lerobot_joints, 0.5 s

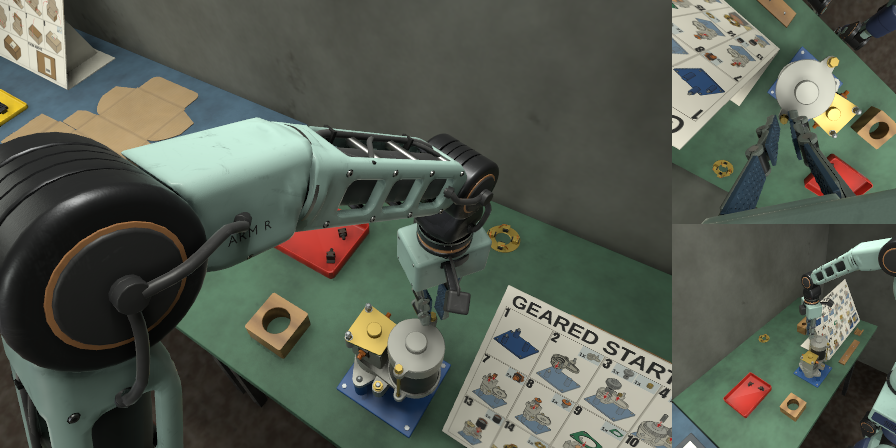R joints -17 22 -25 108 11 53 112, 477 -29 1073, -1 0 -100, -81 59 1, 16. Torso joints 442. Base. Camera 163 -159 1719, 45 42 -79, 58 -81 -10
{"j1.pos": -16.8, "j2.pos": 21.7, "j3.pos": -24.9, "j4.pos": 108.2, "j5.pos": 11.3, "j6.pos": 53.2, "j7.pos": 112.4, "grip.pos": 12, "t1.pos": 442.2, "forward.pos": 0.0, "left.pos": 0.0, "turn_left.pos": 0.0}

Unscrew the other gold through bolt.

{"j1.pos": -20.9, "j2.pos": 22.2, "j3.pos": -29.7, "j4.pos": 108.4, "j5.pos": 13.5, "j6.pos": 53.4, "j7.pos": 134.6, "grip.pos": 5, "t1.pos": 442.2, "forward.pos": -0.1, "left.pos": 0.1, "turn_left.pos": 0.0}
